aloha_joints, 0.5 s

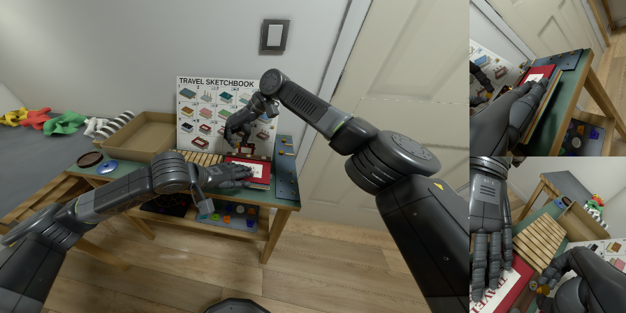R joints 101 9 -76 50 110 -77 -51, 611 30 909, 0 0 -100, -3 100 0, 12, tips 15 33 124, 24 58 125, 6 60 125, -10 43 56, -22 41 51. L joints 66 41 -57 126 54 -72 26, 454 56 830, 9 -8 -99, -67 73 -12, 30, tips 56 -104 75, 27 -143 97, 5 -155 100, -17 -145 98, -40 -123 85. Torso joints 172. Base. Head 4 33. Camera 172 7 1257, 73 6 -68, 7 -100 -1
[1.159, 0.714, -0.993, 2.197, 0.945, -1.259, 0.458, 0.32, 0.056, -0.104, 0.075, 0.027, -0.143, 0.097, 0.005, -0.155, 0.100, -0.017, -0.145, 0.098, -0.040, -0.123, 0.085, 1.759, 0.151, -1.323, 0.872, 1.913, -1.351, -0.898, 0.12, 0.015, 0.033, 0.124, 0.024, 0.058, 0.125, 0.006, 0.060, 0.125, -0.010, 0.043, 0.056, -0.022, 0.041, 0.051, 0.172, 0.000, 0.000, 0.000, 0.068, 0.571]

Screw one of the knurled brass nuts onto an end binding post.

[1.176, 0.696, -1.013, 2.166, 0.978, -1.306, 0.452, 0.16, 0.056, -0.104, 0.075, 0.026, -0.141, 0.099, 0.006, -0.135, 0.118, -0.017, -0.143, 0.099, -0.040, -0.122, 0.086, 1.747, 0.107, -1.318, 0.827, 1.907, -1.349, -0.932, 0.00, 0.016, 0.040, 0.122, 0.023, 0.054, 0.124, 0.006, 0.057, 0.123, -0.010, 0.043, 0.056, -0.021, 0.041, 0.051, 0.171, 0.000, 0.000, 0.000, 0.068, 0.572]
